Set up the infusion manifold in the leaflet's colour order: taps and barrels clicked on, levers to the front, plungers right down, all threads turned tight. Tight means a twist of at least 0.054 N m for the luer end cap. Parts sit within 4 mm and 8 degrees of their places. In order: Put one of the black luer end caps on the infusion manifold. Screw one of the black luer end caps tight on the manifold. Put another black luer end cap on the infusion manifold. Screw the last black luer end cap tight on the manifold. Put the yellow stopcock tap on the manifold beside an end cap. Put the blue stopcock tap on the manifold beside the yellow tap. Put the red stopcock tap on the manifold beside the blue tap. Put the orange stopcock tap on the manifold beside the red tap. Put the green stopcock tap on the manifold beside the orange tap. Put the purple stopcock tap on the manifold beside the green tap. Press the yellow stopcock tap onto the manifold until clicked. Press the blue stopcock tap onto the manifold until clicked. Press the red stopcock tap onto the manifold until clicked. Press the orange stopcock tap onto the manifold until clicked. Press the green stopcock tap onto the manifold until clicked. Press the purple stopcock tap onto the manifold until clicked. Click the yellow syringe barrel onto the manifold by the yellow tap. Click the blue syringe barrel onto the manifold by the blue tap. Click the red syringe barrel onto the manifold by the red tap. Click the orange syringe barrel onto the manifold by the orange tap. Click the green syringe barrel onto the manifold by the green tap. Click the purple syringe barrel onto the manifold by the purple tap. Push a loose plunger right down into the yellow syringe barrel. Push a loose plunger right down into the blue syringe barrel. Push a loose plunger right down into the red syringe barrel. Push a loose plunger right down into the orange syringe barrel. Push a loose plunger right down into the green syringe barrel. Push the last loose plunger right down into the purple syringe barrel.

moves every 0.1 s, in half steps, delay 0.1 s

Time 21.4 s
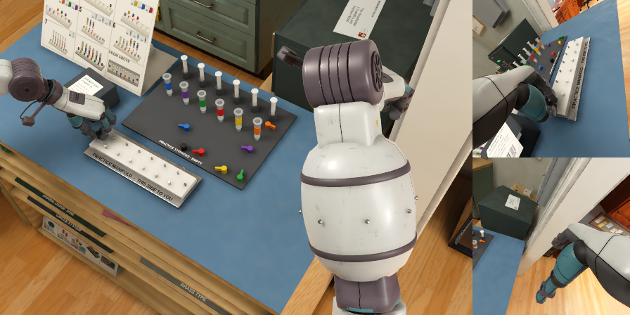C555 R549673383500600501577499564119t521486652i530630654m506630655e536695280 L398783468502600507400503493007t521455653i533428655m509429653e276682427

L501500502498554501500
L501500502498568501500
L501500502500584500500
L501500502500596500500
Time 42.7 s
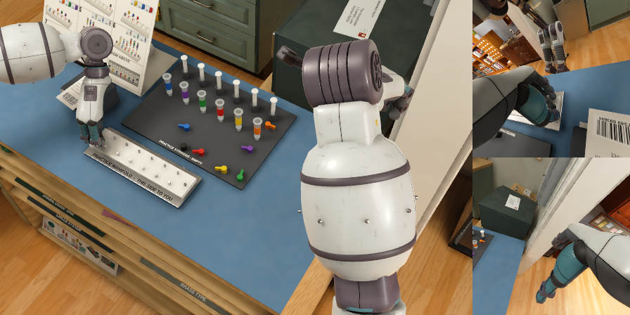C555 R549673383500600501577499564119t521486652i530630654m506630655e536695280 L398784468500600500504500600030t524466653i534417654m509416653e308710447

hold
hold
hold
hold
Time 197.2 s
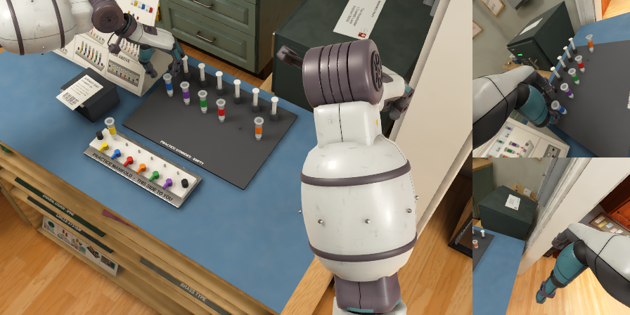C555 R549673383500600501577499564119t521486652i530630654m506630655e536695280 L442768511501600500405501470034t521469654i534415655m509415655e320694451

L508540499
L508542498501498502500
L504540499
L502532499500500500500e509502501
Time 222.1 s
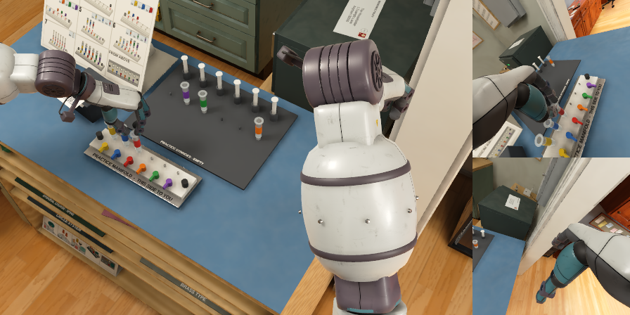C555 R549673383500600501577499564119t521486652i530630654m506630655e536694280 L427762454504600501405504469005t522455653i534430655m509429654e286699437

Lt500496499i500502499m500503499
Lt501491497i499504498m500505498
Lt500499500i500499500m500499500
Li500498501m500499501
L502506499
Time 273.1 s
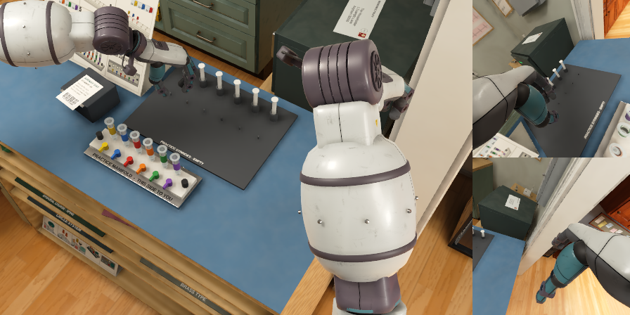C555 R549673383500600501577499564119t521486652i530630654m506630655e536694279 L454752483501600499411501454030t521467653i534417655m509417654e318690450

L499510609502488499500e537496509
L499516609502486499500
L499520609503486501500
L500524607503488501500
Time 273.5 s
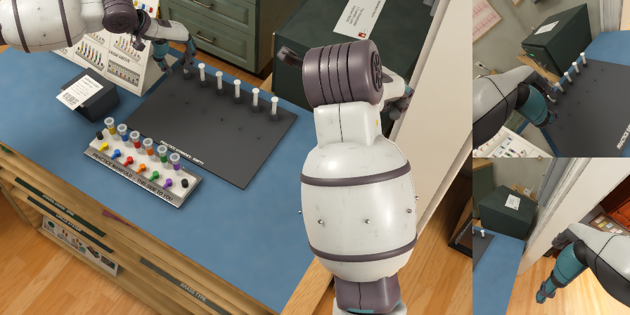C555 R549673383500600501577499564119t521486652i530630654m506630655e536694280 L454754505501600499416500446030t521467653i534417655m509417654e325690452

L501530594503490501500
L500534578502492499500e540506506
L499534551502494499500e529510505
L499530530e518506503
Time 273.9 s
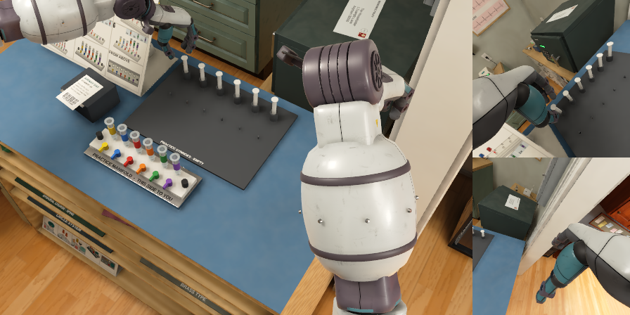C555 R549673383500600501577499564119t521486652i530630654m506630655e536694280 L454760524500600499420499440030t521467653i534417655m509417654e334692454

L499528509503498501500e509514503
L501514504e500506500
L499512498e500502500
L500508500
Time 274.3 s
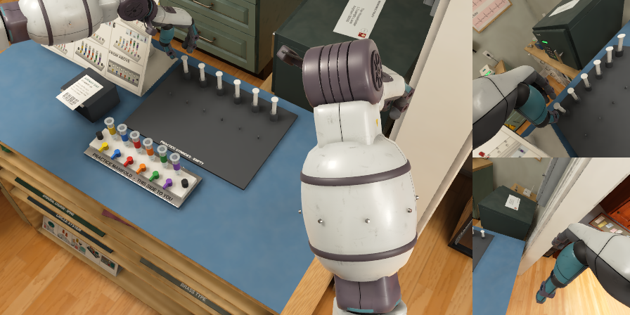C555 R549673383500600501577499564119t521486652i530630654m506630655e536694280 L454765528500600500421500439030t521467653i534417655m509417654e337694454

hold
hold
hold
hold
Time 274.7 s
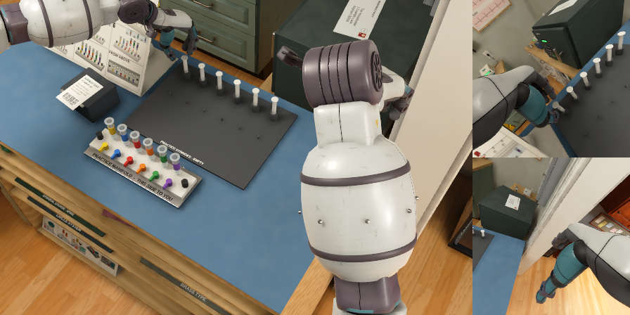C555 R549673383500600501577499564119t521486652i530630654m506630655e536694279 L454766528500600500421500439030t521467653i534417655m509417654e337694454

L504508501
L506516500
L509528501
L509534501
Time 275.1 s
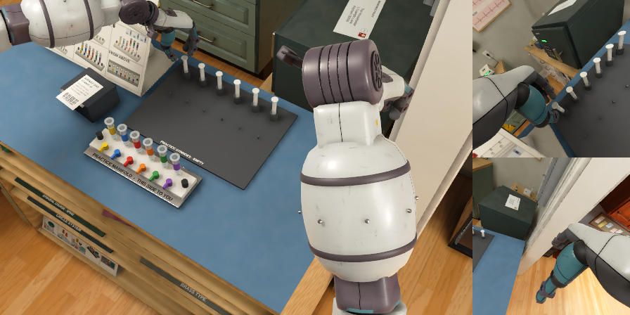C555 R549673383500600501577499564119t521486652i530630654m506630655e536694279 L454767528500600500421500439030t521467653i534417655m509417654e338694454

L506532500
L502524499
L500512500
hold
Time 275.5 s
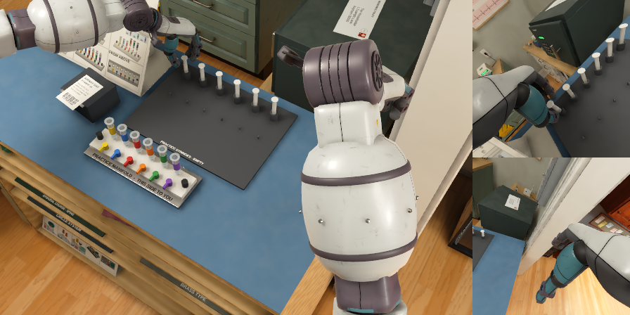C555 R549673383500600501577499564119t521486652i530630654m506630655e536694279 L455774529500600500421500439030t521467653i534417655m509417654e339697455

hold
Lt500499500i500502500m500501500
Lt500496500i500505500m500504500
hold
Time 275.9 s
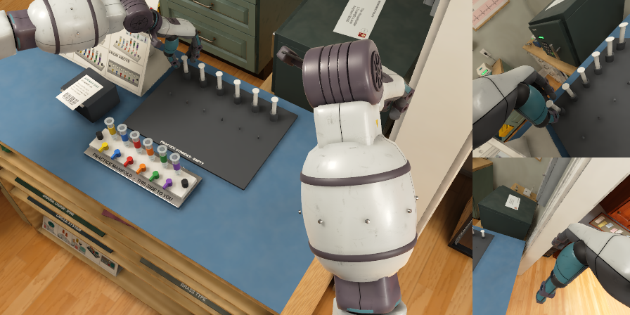C555 R549673383500600501577499564119t521486652i530630654m506630655e536694279 L455774529500600500421500439029t522467653i534418655m509418654e340697455

Lt500496500i500505500m500504500
Lt500497500i500505500m500504500
Lt500497500i500505500m500504500
Lt500497500i500505500m500504500
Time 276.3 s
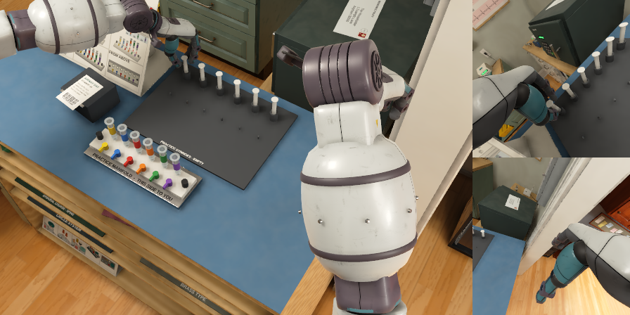C555 R549673383500600501577499564119t521486652i530630654m506630655e536694279 L455774529500600500421500439018t522462653i534424655m509423654e340697455

Lt500497500i500505500m500504500
Lt500497500i500505500m500504500
Lt499497500i500506500m500504500
Lt499497500i500506500m500504500
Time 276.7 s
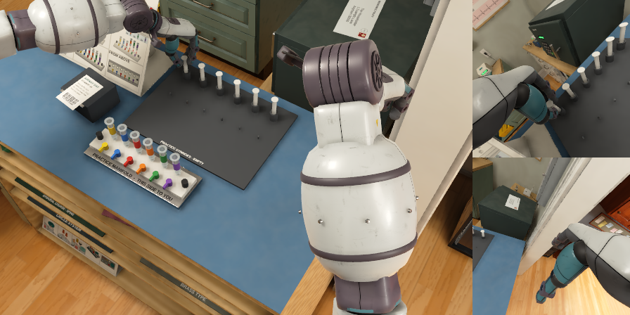C555 R549673383500600501577499564119t521486652i530630654m506630655e536694279 L455774529500600500421500439009t522459653i534430655m509428654e339697455

Lt500496500m500504500
Lt500501500m500505500
Lt500497499i499502499m500501499
Lt501494498i499503498m499501498
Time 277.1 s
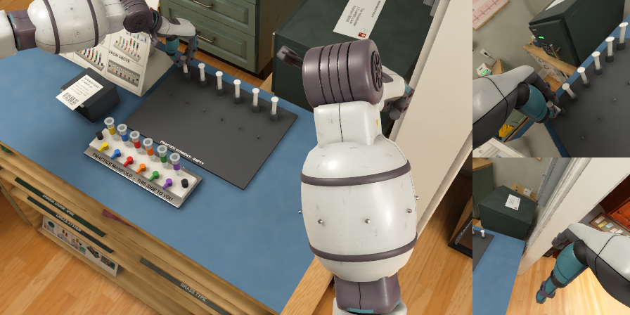C555 R549673383500600501577499564119t521486652i530630654m506630655e536694279 L455774529500600500421500439005t521458653i534435655m509431655e339697455

Lt501489497i499504498m499501498
Li499503499m500503499
Lt500493498
Li499503499m500504499
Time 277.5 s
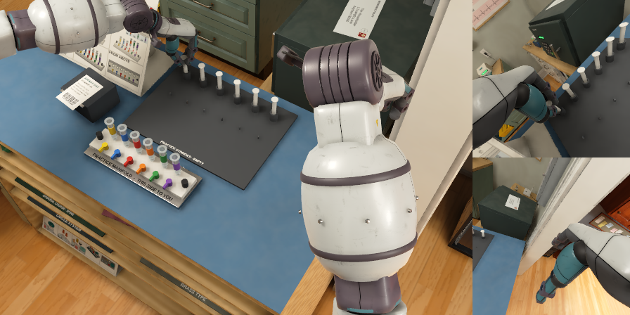C555 R549673383500600501577499564119t521486652i530630654m506630655e536694279 L456774529500600500421500439001t522454652i534435654m509430654e339697455

Lm499505498
hold
hold
L500498500
L500488500
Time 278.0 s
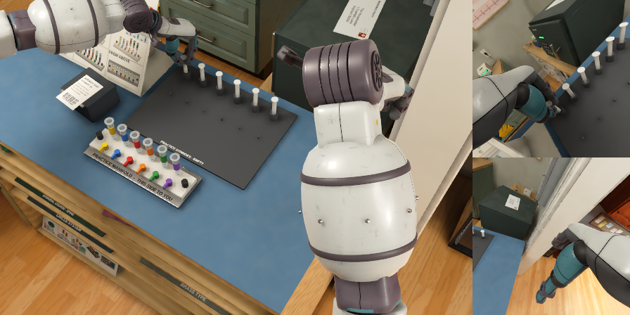C555 R549673383500600501577499564119t521486652i530630654m506630655e536694279 L456774529500600500421500439001t522455652i533436654m508431654e339697455

L500472500
L497446499
L494426494e484470497
L484414476e467462494
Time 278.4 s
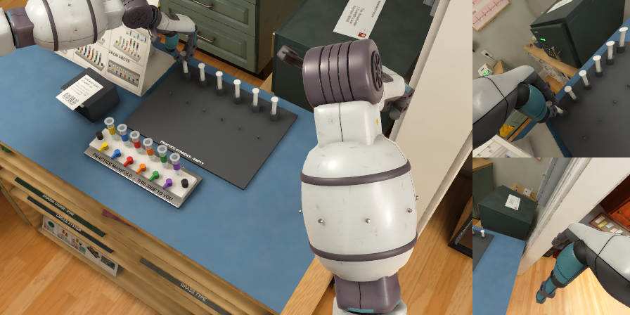C555 R549673383500600501577499564119t521486652i530630654m506630655e536694279 L455769529500600500421500439001t522455652i533436654m508431654e338696455

L470414457
L451426438
L440440425498500501500
L435456414t499494499
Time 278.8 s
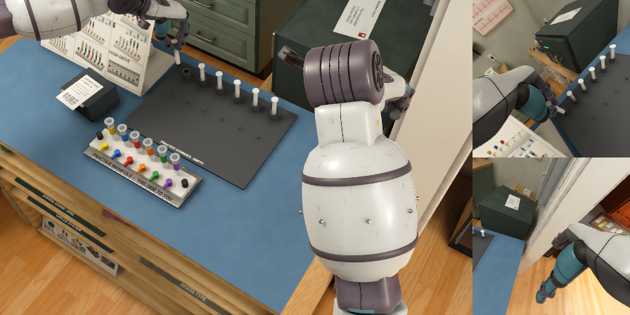C555 R549673383500600501577499564119t521486652i530630654m506630655e536694279 L450752521500600501421501439000t522454652i533437654m508431654e328689453

L432468410e405502473
L431478409e404504470
L430482407
L430488405t501493498i499504499
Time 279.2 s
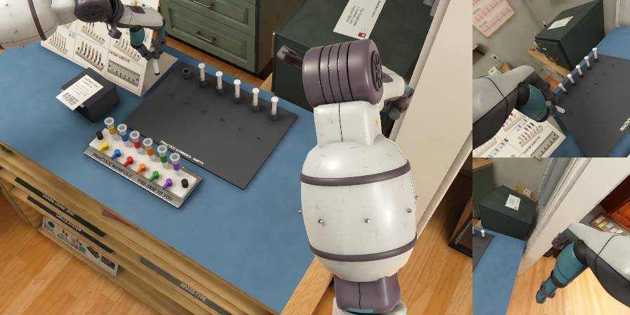C555 R549673383500600501577499564119t521486652i530630654m506630655e536694279 L437745503500600501421501439000t521454653i533437654m508431654e308690447

L430492405
L430498405
L429502407
L434506412
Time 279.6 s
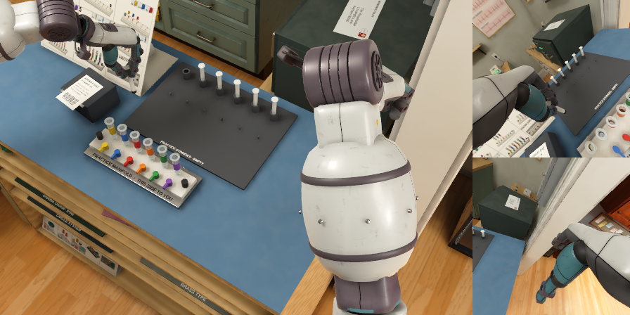C555 R549673383500600501577499564119t521486652i530630654m506630655e536694280 L423743484500600501421501439000t521454653i533437654m508431654e291695439

L441510420
L455514439
L470516459
L486518481
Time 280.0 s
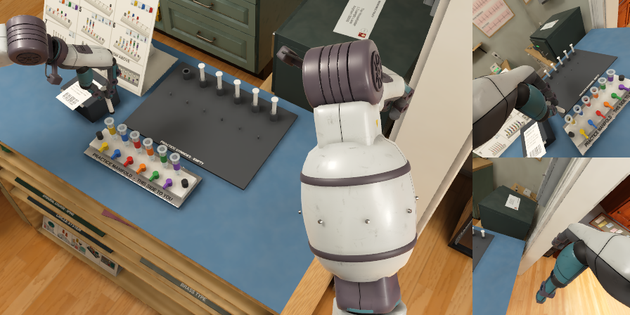C555 R549673383500600501577499564119t521486652i530630654m506630655e536694280 L411744468500600501421501439000t521454653i533438654m508431654e277700430

L496518495
L501514502
L500508500
hold
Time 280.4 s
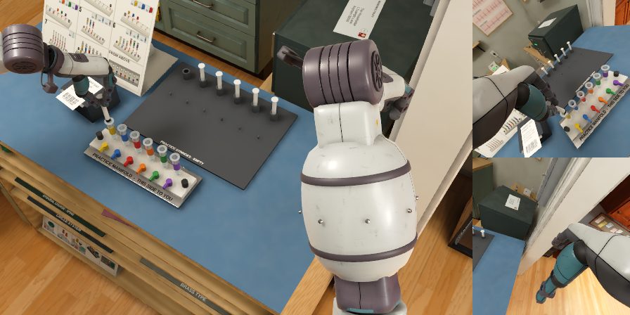C555 R549673383500600501577499564119t521486652i530630654m506630655e536694280 L409747466500600500421500439000t521454653i533438654m508431654e275701429

hold
L500500500
hold
hold
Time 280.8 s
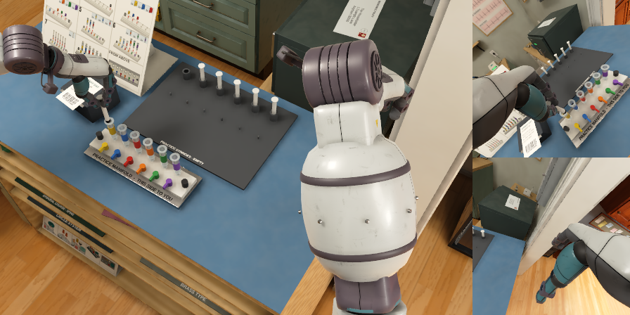C555 R549673383500600501577499564119t521486652i530630654m506630655e536694280 L409748466500600500421500439000t521454653i533438654m508431654e275701429

hold
L500500500502500499500
L500500500503500501500
L502502499505500503500
L502502499505500503500
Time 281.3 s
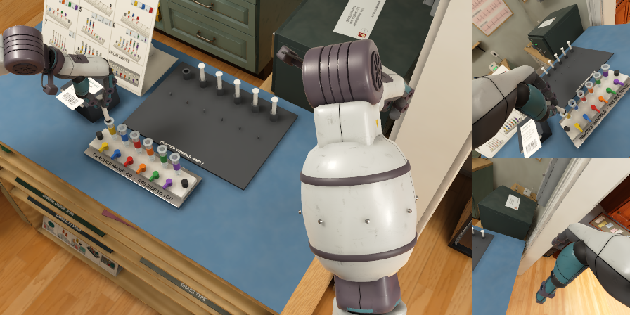C555 R549673383500600501577499564119t521486652i530630654m506630655e536694280 L409748466499600501421500439000t521454653i533438654m508431654e275701429

L502504499507500502500
L501502497508500504500
L501502497508500504500
L501502497508500504500
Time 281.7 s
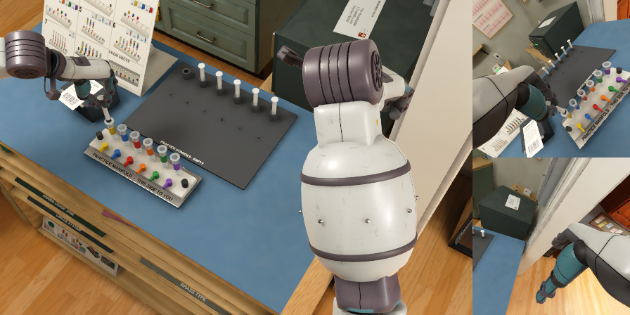C555 R549673383500600501577499564119t521486652i530630654m506630655e536694280 L409748466497600506421501439000t521454653i533438654m508431654e276701429

L502504499508500504500
L502504499508500504500
L504502499508500504500
L503504497507500502500
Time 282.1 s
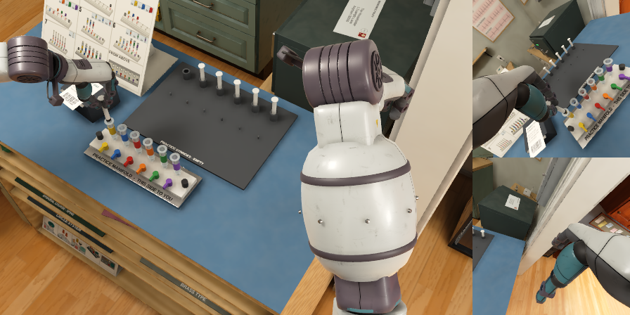C555 R549673383500600501577499564119t521486652i530630654m506630655e536694280 L409749466495599511421503439000t521454653i533438654m508431654e277701430

L501506497505500503500
L499510498
L500512500
L500514500
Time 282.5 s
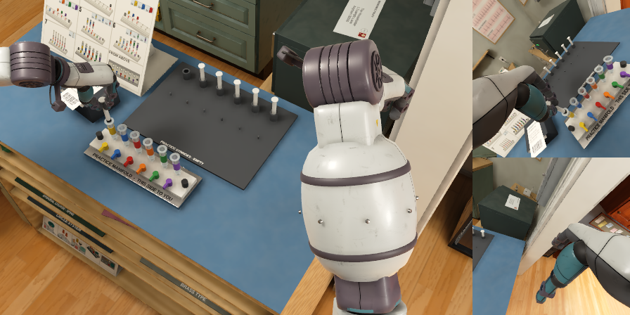C555 R549673383500600501577499564119t521486652i530630654m506630655e536694280 L410750466493599514421503439000t521454653i533438654m508431654e278701431

L500510500
hold
hold
hold
L499510503
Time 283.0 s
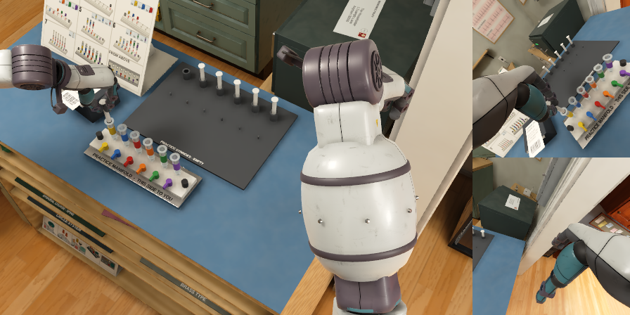C555 R549673383500600501577499564119t521486652i530630654m506630655e536694280 L410752465493599514421503439000t521454653i533438654m508431654e278701431

L499522503
L498538501
L500544500
L498542501
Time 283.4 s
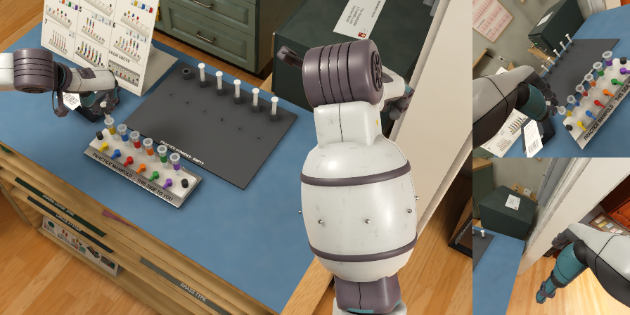C555 R549673383500600501577499564119t521486652i530630654m506630655e536694280 L410756466493599514421503439000t521454653i533438654m508431654e278701431

L500534500
L498524501
L499518498
hold
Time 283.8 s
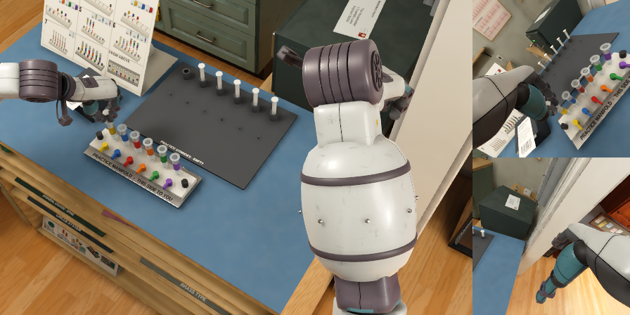C555 R549673383500600501577499564119t521486652i530630654m506630655e536694280 L409763466493599514421503439000t521454653i533438654m508431654e278701431

hold
hold
L501500502
hold
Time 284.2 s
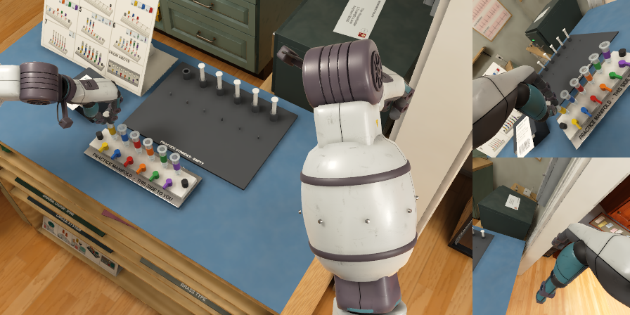C555 R549673383500600501577499564119t521486652i530630654m506630655e536694280 L409764466493599514421503439000t521454653i533438654m508431654e278702431

L500500500t500497499i500501500m500502500
Lt501500500i500501500m500501500
Lt500501500i500499500m500499500
Lt500501500
Lt500501500i500498500m500498500
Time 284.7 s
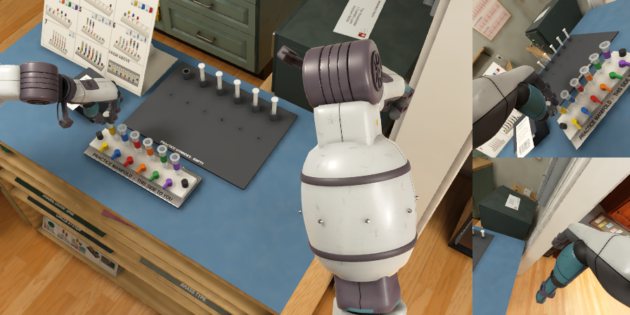C555 R549673383500600501577499564119t521486652i530630654m506630655e536694280 L409764466493599514421503439000t522455653i533437654m508431654e278702431

Lt500501500i500498500
Lt500505500i500494500m500495500
Lt500509500i501485500m500490500
Lt500512500i501478500m501485499
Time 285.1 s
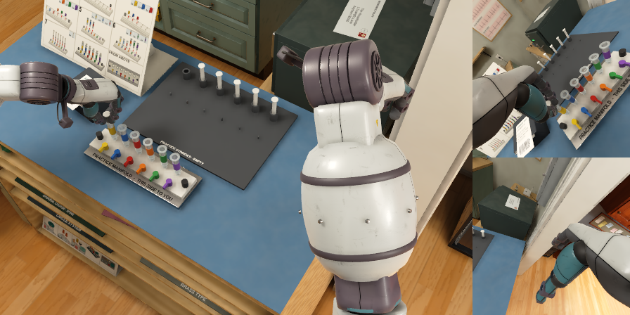C555 R549673383500600501577499564119t521486652i530630654m506630655e536694280 L409764466493599514421503439005t522456653i533435654m508428654e278702431

Li500485500m501491500
Lt500504500i499494500m501497500
Lm500501501
hold
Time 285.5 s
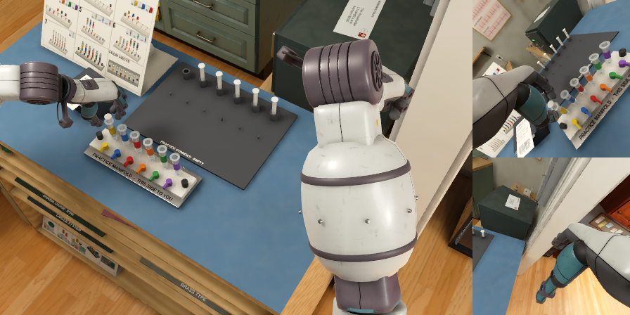C555 R549673383500600501577499564119t521486652i530630654m506630655e536694280 L409764466493599514421503439031t522467653i534416654m509416654e278702431

hold
L500494500
L500484500
L506468505
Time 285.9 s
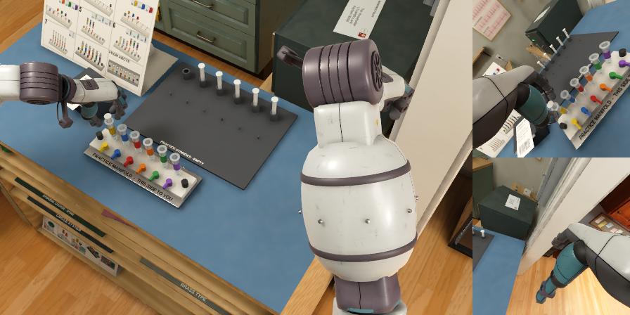C555 R549673383500600501577499564119t521486652i530630654m506630655e536694280 L409764466493599514421503439030t522467653i533417654m509417655e278702431

L514454512500502500500
L532450530498504501500
L552456551496504499500
Re500502500 L570468568495506497500e569470545
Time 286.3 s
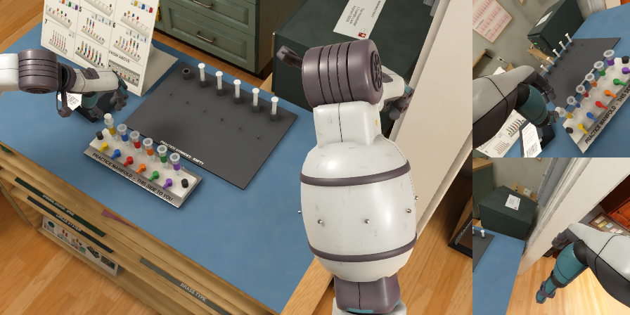C555 R549673383500600501577499564119t521486652i530630654m506630655e536694280 L412756468493599514420503440030t522467653i533417654m509417655e280700433

L579478578495506497500
L585484584495508497500
L587490583493508498500
L581500577495506497500e588472539
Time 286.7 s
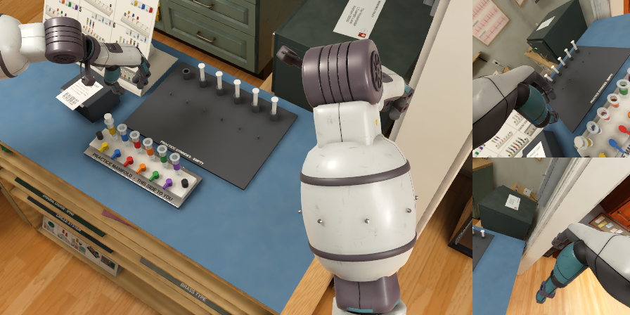C555 R549673383500600501577499564119t521486652i530630654m506630655e536694280 L427750483495599510418501443030t522467653i533417654m509417655e295694442

L582502579494506495500
L582506579496508495500
L582514579494508495500
L581520577497506497500e598496525
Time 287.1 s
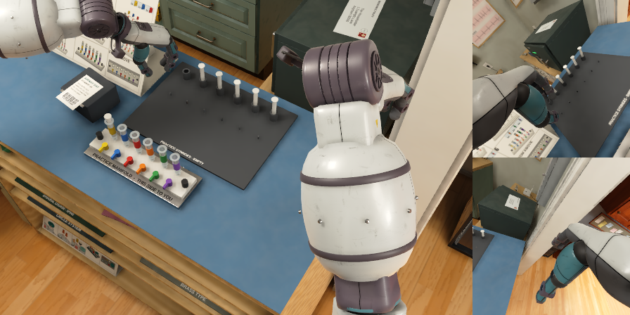C555 R549673383500600501577499564119t521486652i530630654m506630655e536695280 L444750499497600505415500447030t522467653i533417654m509417655e314690449

L579528578497506497500e599500521
L573534571497506497500e598508517
L562546562497506497500e590518513
L546548544499504496500
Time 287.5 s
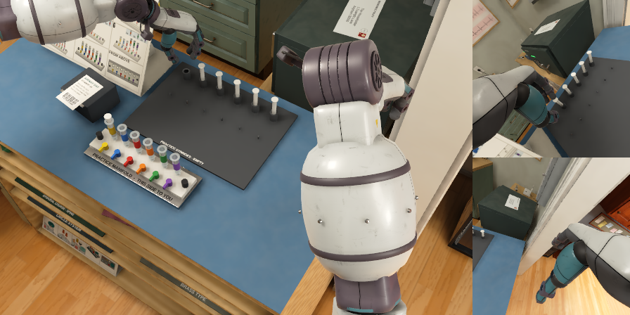C555 R549673383500600501577499564119t521486652i530630654m506630655e536695280 L460755514499600501412499452030t522467653i533417654m509417655e335690454

L525548526
L507540510
L501524504
L500514500
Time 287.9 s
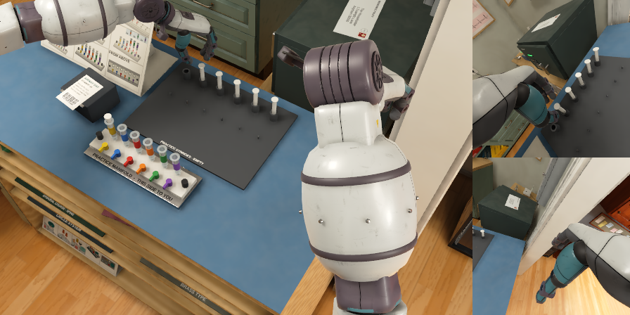C555 R549673383500600501577499564119t521486652i530630654m506630655e536694280 L467764520500600500412500453030t522467653i533417654m509417655e345694455

L499510498500500500500
hold
hold
hold
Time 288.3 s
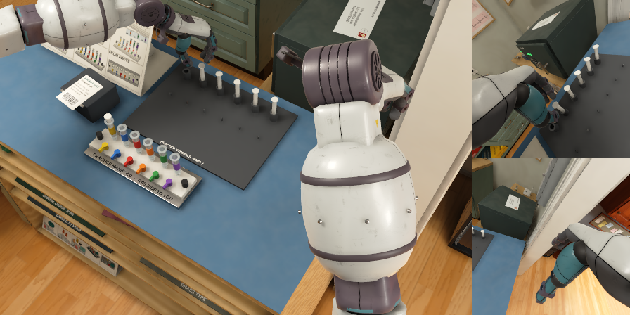C555 R549673383500600501577499564119t521486652i530630654m506630655e536694279 L467766520500600500412500453030t522467653i533417654m509417655e345695455

hold
L503508501
L507518502
L511530501
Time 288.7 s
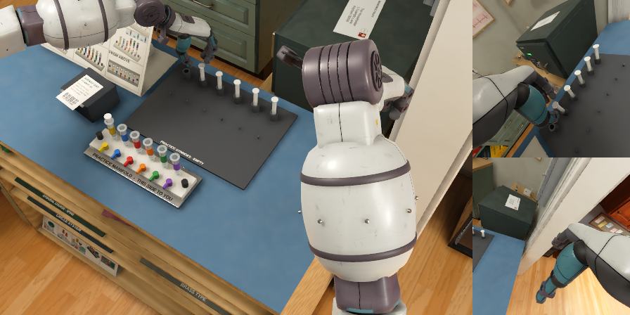C555 R549673383500600501577499564119t521486652i530630654m506630655e536694280 L467767520500600500412500453030t522467653i533417654m509417655e345695455

L511536501
L508532499
L502524499
L498512501
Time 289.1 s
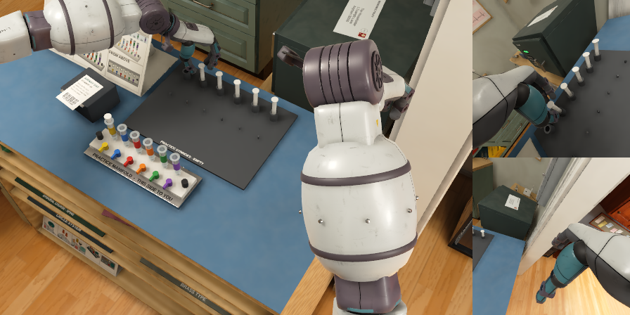C555 R549673383500600501577499564119t521486652i530630654m506630655e536694280 L469773520500600500412500453030t522467653i533417654m509417655e348698455

L498504501
hold
Lm500502500
Lt500496501i501503501m500505500
Lm500505500
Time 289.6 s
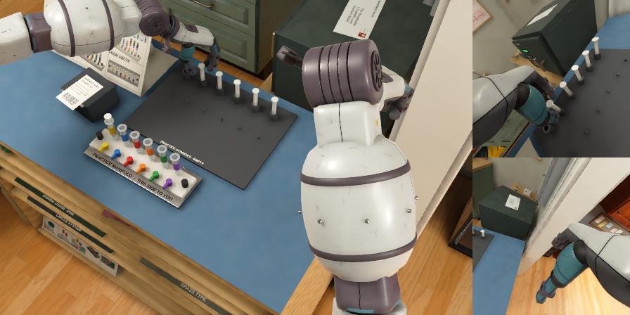C555 R549673383500600501577499564119t521486652i530630654m506630655e536694280 L468774520500600500412500453030t522467653i533417654m509418655e348698455

Lt500496500i500504500m500505500
Lt500494500i500506500m500505500
Lt500494500i500506500m500505500
Li500505500m500505500
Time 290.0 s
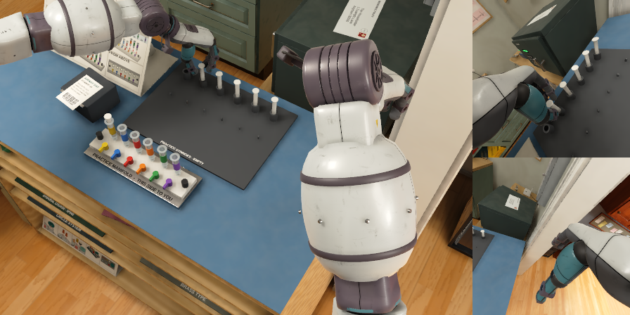C555 R549673383500600501577499564119t521486652i530630654m506630655e536694280 L468774520500600500412500453018t522461654i534422655m509424655e348698455

Lt500495500i500506500m500505500
Lt499494500i500506500m500505500
Lt499494500i500506500m500506500
Lt500494500i500507500m500506500
